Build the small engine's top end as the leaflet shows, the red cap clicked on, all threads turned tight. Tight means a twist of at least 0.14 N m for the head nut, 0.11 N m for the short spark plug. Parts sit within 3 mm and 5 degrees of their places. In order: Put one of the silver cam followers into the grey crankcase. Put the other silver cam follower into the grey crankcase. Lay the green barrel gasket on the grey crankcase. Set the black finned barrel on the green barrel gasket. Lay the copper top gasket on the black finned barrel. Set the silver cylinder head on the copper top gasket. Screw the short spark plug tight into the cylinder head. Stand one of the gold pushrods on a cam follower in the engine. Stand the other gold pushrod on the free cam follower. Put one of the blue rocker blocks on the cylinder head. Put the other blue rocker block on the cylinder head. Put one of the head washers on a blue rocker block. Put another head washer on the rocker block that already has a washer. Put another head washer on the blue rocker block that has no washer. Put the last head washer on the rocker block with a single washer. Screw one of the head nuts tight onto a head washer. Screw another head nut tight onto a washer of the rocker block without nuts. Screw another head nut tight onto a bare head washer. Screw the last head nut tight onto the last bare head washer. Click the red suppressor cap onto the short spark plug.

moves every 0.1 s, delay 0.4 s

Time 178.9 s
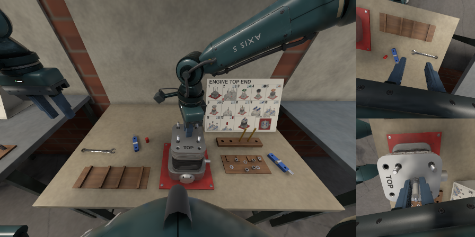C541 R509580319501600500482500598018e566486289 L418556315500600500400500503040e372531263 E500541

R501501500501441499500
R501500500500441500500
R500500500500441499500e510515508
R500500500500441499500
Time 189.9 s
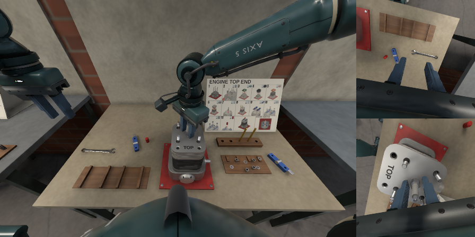C541 R509580319500600500425500566029e573495295 L418556315500600500400500503040e372531263 E500541

R500500500500441499500
R500500500501441499500
R500500500500441500500
R501501500500441499500
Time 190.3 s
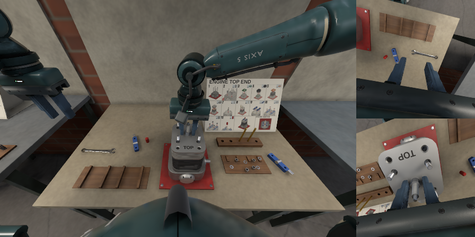C541 R509580319500600500403500474029e578502298 L418556315500600500400500503040e372531263 E500541

R500500500500441499500e503512505
R500500500500440499500
R500500500500441500500
R500501500500441499500
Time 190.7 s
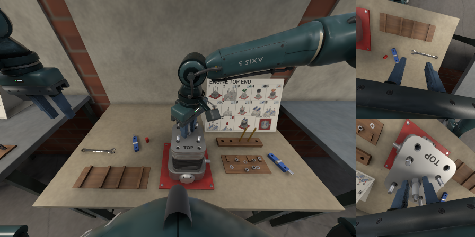C541 R509580319500600500448500415029e580508301 L418556315500600500400500503040e372531263 E500541

R500500500500441499500e501509503
R500500500500441499500
R500500500500441499500
R500500500500440499500
